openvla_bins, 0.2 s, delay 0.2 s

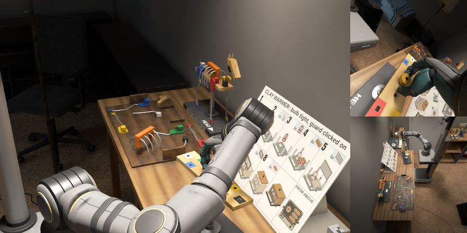R 91 129 996, -4 90 44, -47 -41 78, 36, tips 13 15 105, 20 64 106, 6 63 105. Base. Camera 761, 0 -90 -44

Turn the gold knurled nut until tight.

128 128 128 131 60 96 114 128 128 128 128 128 128 128 128 128 128 128 128
